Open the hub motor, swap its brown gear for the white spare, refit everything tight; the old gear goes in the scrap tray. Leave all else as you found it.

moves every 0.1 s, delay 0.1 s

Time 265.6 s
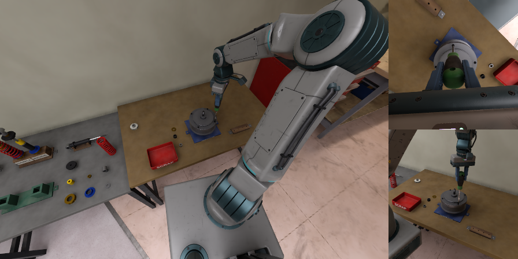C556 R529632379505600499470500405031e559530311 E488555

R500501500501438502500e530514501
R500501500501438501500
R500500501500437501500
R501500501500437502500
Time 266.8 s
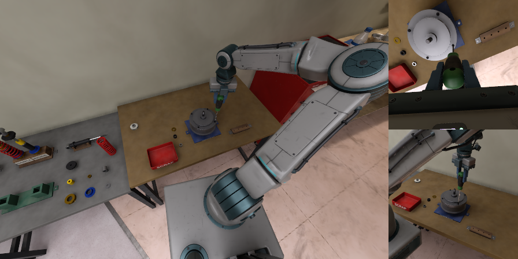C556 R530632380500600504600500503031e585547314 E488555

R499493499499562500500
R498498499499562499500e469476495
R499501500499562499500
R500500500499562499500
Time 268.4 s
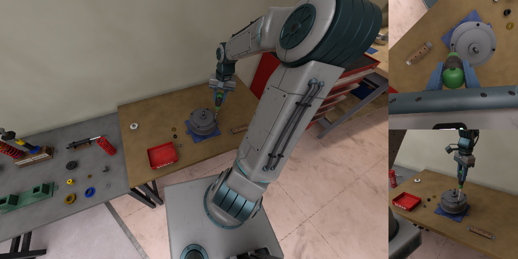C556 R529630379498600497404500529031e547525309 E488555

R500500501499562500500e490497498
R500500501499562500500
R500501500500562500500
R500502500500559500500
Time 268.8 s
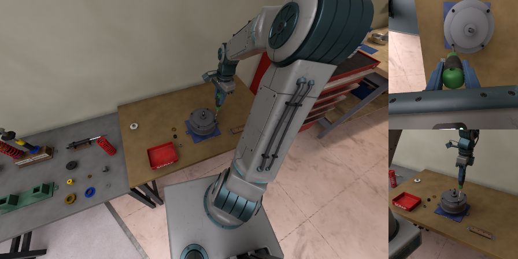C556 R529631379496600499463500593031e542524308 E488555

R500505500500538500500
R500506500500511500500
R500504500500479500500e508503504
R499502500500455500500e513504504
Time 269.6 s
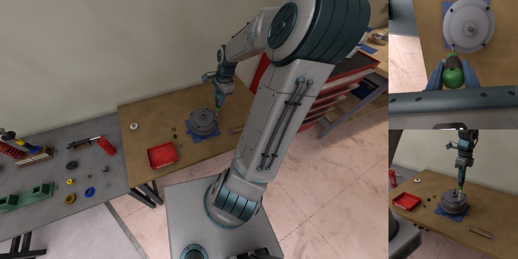C556 R528632379497600498448500585031e543525309 E488555

R500502500500439501500e517505504
R501502500500439501500
R501502500501440501500
R500502500501440501500
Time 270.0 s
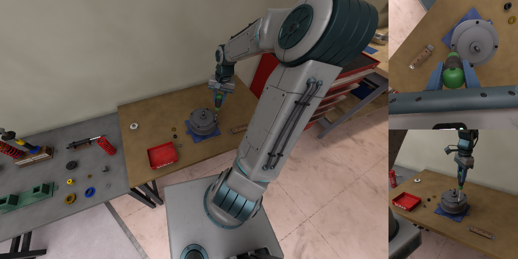C556 R529632379500600496401500517031e548526310 E488555

R500502500501440500500e519506502
R500502500501439501500
R501502500501440501500
R501502501501440501500
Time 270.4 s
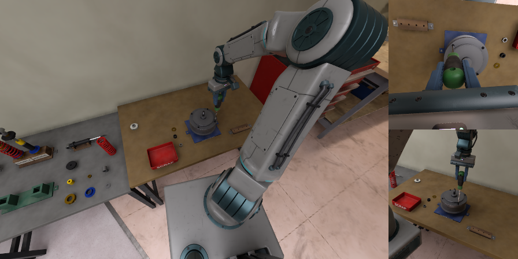C556 R529632379503600497422501438031e555528311 E488555

R500502501500440501500e524510502
R500502501500439501500
R501501501501439501500
R500501500501440501500e530515501
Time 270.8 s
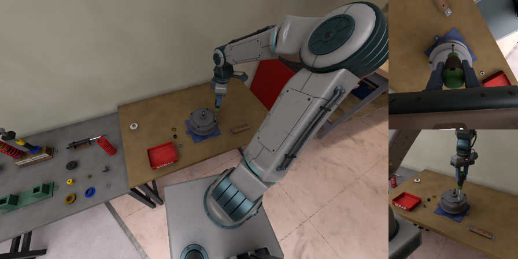C556 R529632379505600500494500400031e563532311 E488555

R500501501501440501500
R501501501500440502500
R501501501500440502500
R501501500501440501500
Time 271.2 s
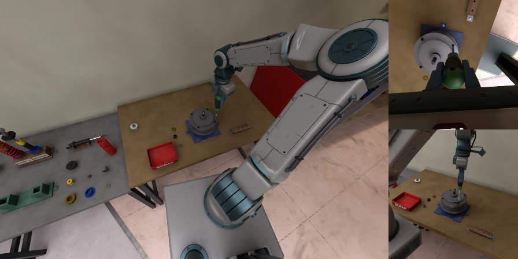C556 R530632379503600503571499429031e574538312 E488555

R500501500501440501500e531529506
R500501501500440501500
R500501501500440501500
R500501500500444501500
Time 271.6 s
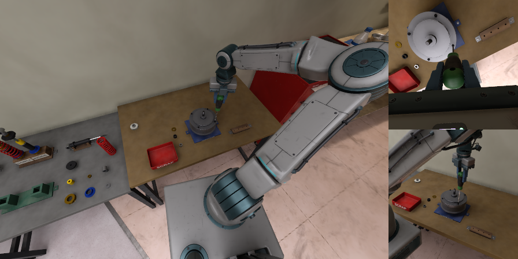C556 R530632380500600504600499507031e586548314 E488555

R500501500500464500500
R501501500500486500500
hold
R501501500500500500500
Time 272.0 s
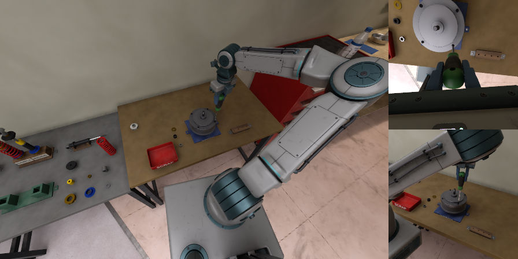C556 R530632380498600503583500556031e591556317 E488555

hold
R500500500500504500500
R500496500500524500500
R501491500499546500500e484476491
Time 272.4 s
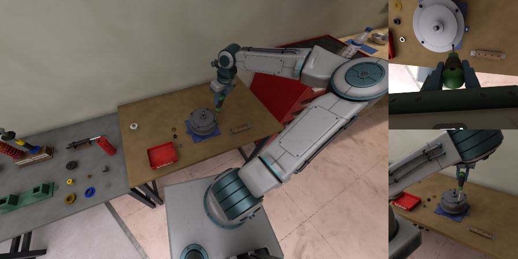C556 R530632380498600503585500553031e591556316 E488555

R500492499499558500500e478471491
R499498499499560500500e474472492
R500501500499561500500
R500500500499561499500
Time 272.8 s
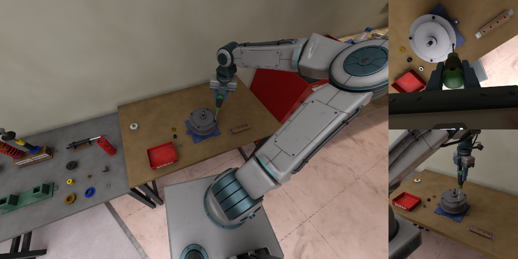C556 R530630379501600503597500474031e583545313 E488555

R500499499499560499500e470477495
R499499499500560500500
R499499500500560500500
R499499499499560500500e473485499
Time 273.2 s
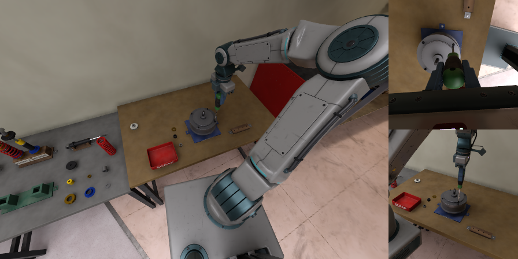C556 R529630379503600502543501410031e571535310 E488555

R499500499499560500500
R500500500499561500500
R500500500499561500500e479492500
R499500500499560500500
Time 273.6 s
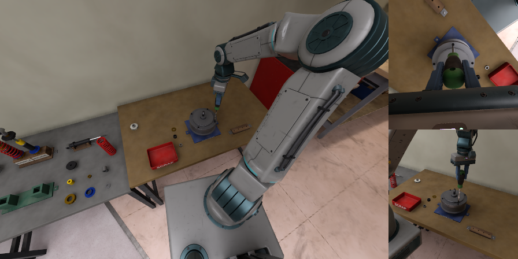C556 R529630379503600498459500409031e560530310 E488555

R499500500499560500500
R499499500499560500500e484495499
R499500500499560499500
R500500500500560500500
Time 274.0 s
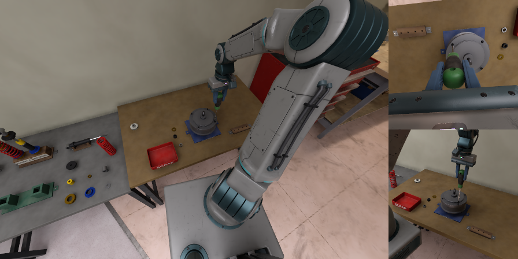C556 R529630379501600496404500472031e552527310 E488555

R500500500500560500500e488496497
R500499500500560500500
R500500500499561500500
R500500501499561500500
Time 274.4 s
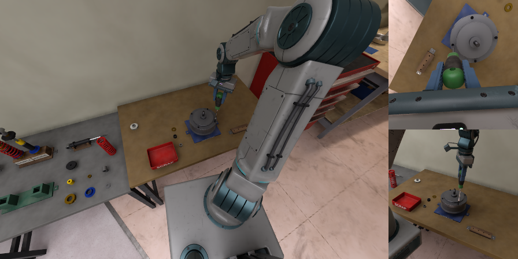C556 R529630379498600497416500555031e547525309 E488555

R499500501500560500500
R500500500500560500500e491497496
R501499500500560500500
R501499500499560500500
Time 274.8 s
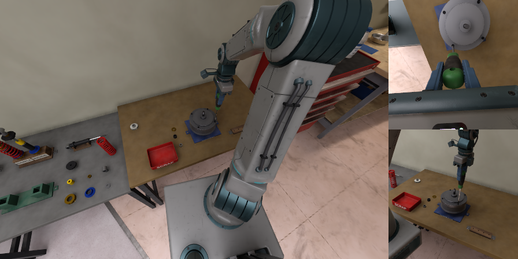C556 R528630379496600500488500599031e541524307 E488555

R500500500499560500500
R500500500500560500500
R500501499500561500500
R500503499500557500500e493499499
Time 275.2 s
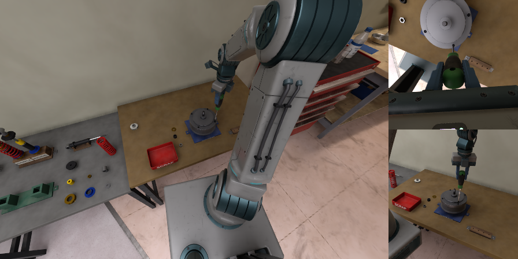C556 R529630379497600503568500574031e537523306 E488555

R500505500500536500500
R501506500500510500500
R501505500500479500500
R500505500500454499500
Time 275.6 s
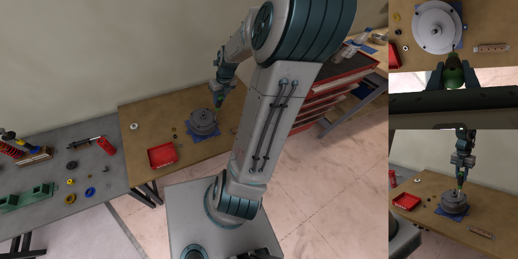C556 R529631379498600504590500543031e535523306 E488555

R500505501500441499500
R500505500500438499500
R500505501501437500500
R500505501501437500500e516504505
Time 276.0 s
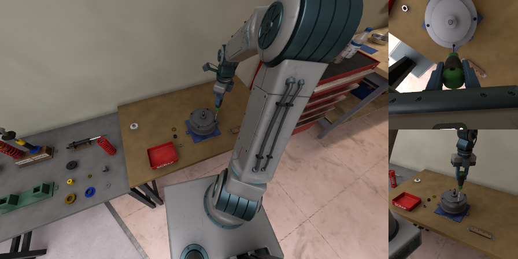C556 R528631379496600501532500595031e538523307 E488555

R500505501501437500500
R500505501501438501500
R500505501501438501500
R500505501502437501500
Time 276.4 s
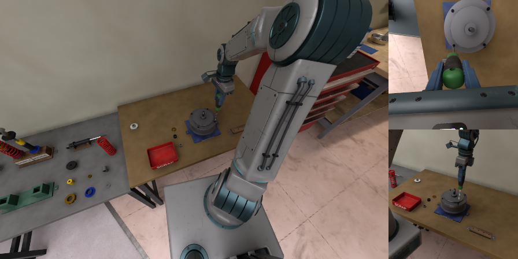C556 R529631379497600497448501585031e543525309 E488555

R499505500502437501500e517505503
R499505500502437501500
R499505501501437502500
R500505501501437502500
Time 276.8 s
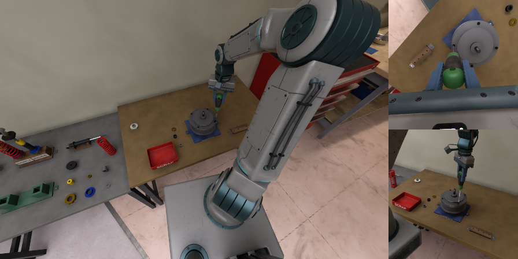C556 R529631379501600496401502514031e549526310 E488555

R499505501501438502500e520507503
R499505500501438502500e522508502
R500505500500437502500e523509502
R500505500500437502500e524510502
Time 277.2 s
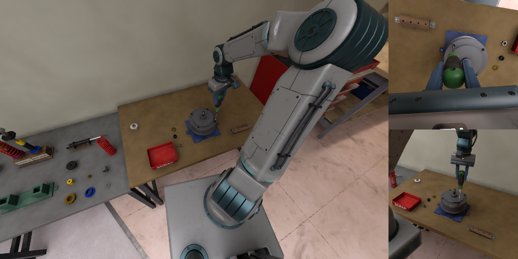C556 R529631379504600498426502433031e555528311 E488555

R500505500500438502500e526512502
R500505500500438502500e528514503
R500504500499437502500e530516504
R500504500499437501500e532518505
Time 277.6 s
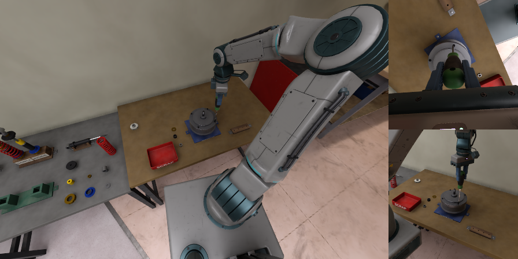C556 R529631379505600501503501400031e564532311 E488555

R500504500499438501500
R501504500499438501500
R501504500499437501500
R501504500500437501500e534530507
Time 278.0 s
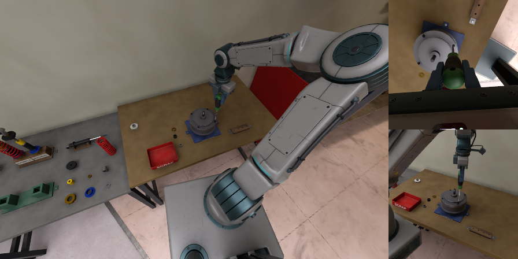C556 R529631380503600504579500439031e575539312 E488555

R501503500500438501500e533532507
R501502500500438501500
R500502501500438501500
R500502501500442500500
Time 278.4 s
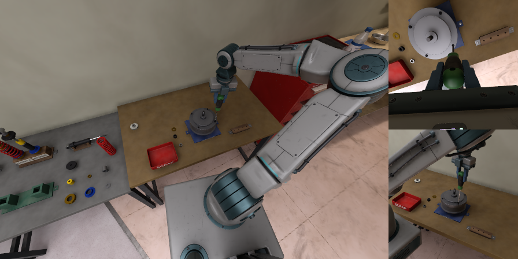C556 R530632380500600504598500522031e588550315 E488555

R501502500500463500500
R501502500500485501500
hold
hold
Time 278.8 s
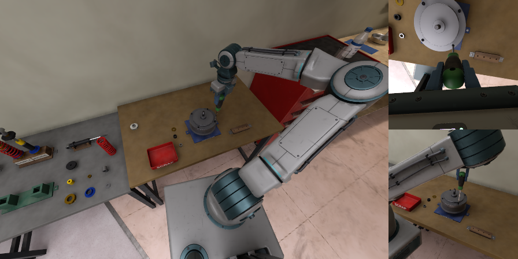C556 R530632380497600503579500561031e593558317 E488555

R500496500500524500500e493488496
R500492499499548500500e484475491
R500492499499560499500e477468489
R499497499499560499500e474469491
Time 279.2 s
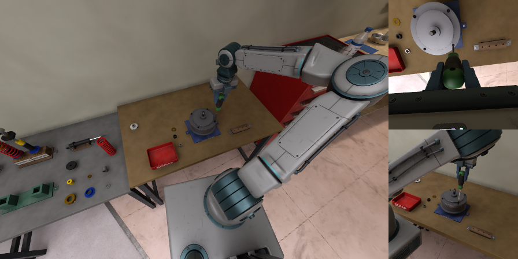C556 R530630380499600503597500523031e590553315 E488555

R500500500500560500500
R500500500500560500500
R500499499499560500500
R499499499499560500500e472479496
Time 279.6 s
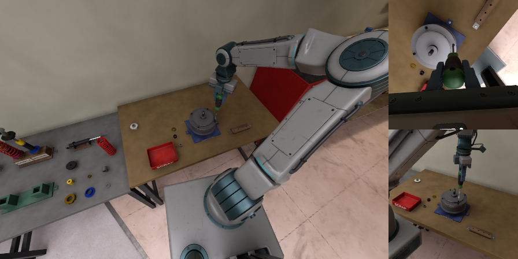C556 R530630379502600503581500441031e579541312 E488555

R499500500499561500500
R500500500499561500500
R500500500499560500500e474486498
R500500499499560499500
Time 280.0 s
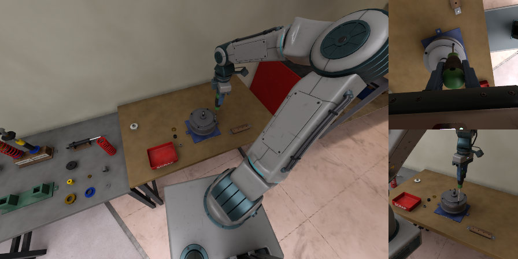C556 R529630379503600500507500400031e567533310 E488555

R500500499499560500500
R499499500499560500500e480492499
R499499500499560500500
R499500500499561500500
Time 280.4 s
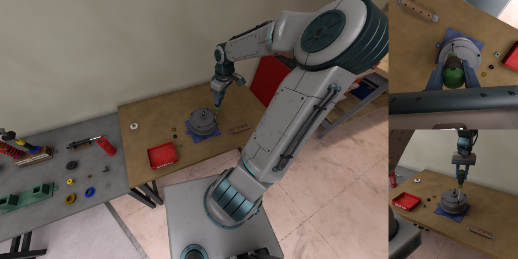C556 R529630379502600497429500430031e558529310 E488555

R499500500500561499500e485495498
R499500500500560499500
R500500500499560500500
R500500500499560501500
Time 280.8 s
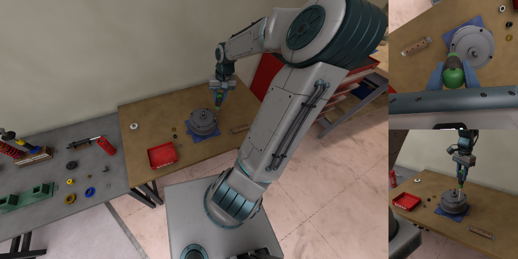C556 R529630379500600496400500509031e551527309 E488555

R499499501500560500500
R500500500500560500500e488496497
R500500500500560500500
R500500500499561500500
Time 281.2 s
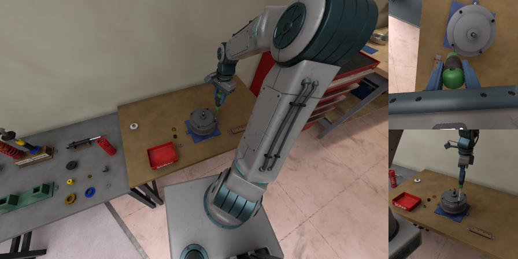C556 R529630379497600498442500582031e545525308 E488555

R500499501499561500500
R500499501500560500500e490497496
R500500500500560500500
R500500499500560500500
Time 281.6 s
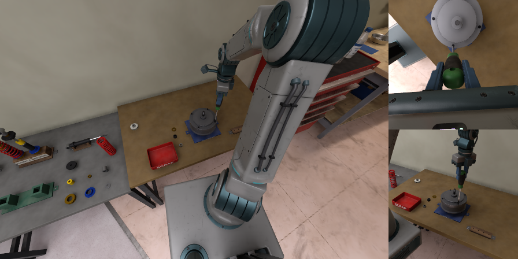C556 R528630379496600501525500597031e540523307 E488555

R500501499500560500500
R500503499499556500500
R501505500500537500500
R500506500500511500500
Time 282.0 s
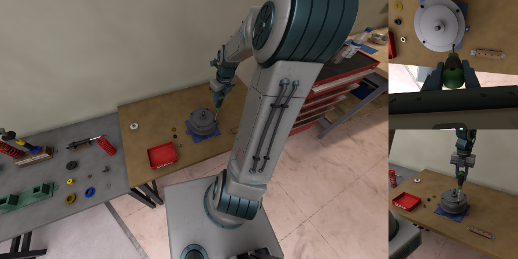C556 R528631379498600503587500549031e535522306 E488555

R501505500500478499500e508503504
R501505501500453499500
R501505501500441500500
R501505500500439500500
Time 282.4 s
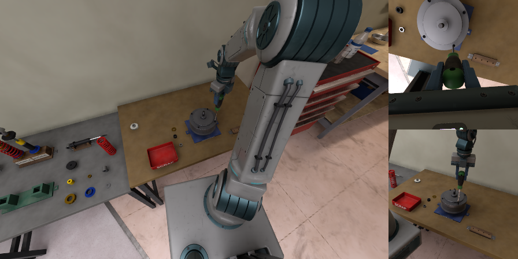C556 R528631379497600502564500577031e537523306 E488555

R500505500501438499500
R500505500501438499500e515504506
R500505500501438500500e516505506
R501505500501438500500e516506506
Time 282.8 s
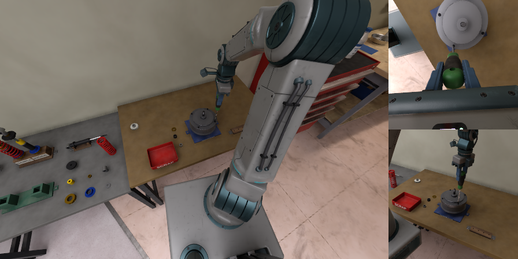C556 R528631379496600499483500599031e542524308 E488555

R501505500501438500500
R500505501501438500500
R501505501501438500500
R500503500501438500500
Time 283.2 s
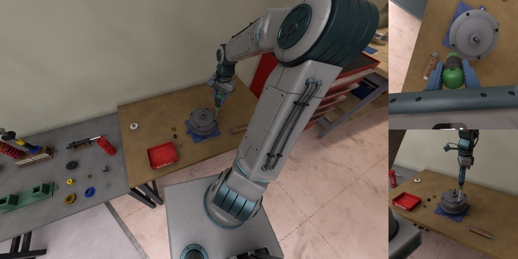C556 R528632379499600497414501551031e547526309 E488555

R500503499501438501500e519506503
R500503500501437501500
R501503500500438501500
R500503500500438501500
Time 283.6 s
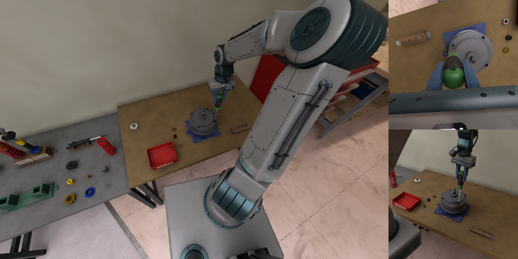C556 R529632379502600496406501467031e553528311 E488555

R500502500501438501500e522509502
R501502500501438501500
R501501501500439501500
R501501501500439501500e528514503
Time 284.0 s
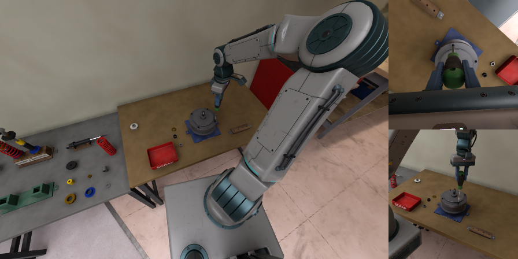C556 R529632379504600499464501407031e561531311 E488555

R500501501501438501500
R501501500501438501500
R501501501501439501500e532521503
R500501501500439501500
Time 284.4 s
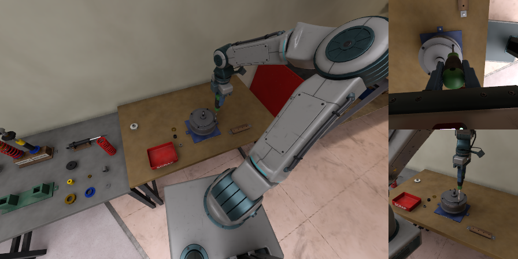C556 R529632379504600502548500412031e571536312 E488555

R501501501500439501500
R501501501500438501500
R501501501501438501500e531531506
R501501501500439501500
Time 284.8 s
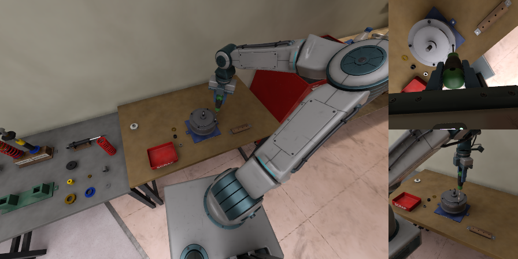C556 R530632380502600504598499481031e583546314 E488555

R501501501500439501500
R500501500501443501500
R500501500501463500500
R501501500500485500500
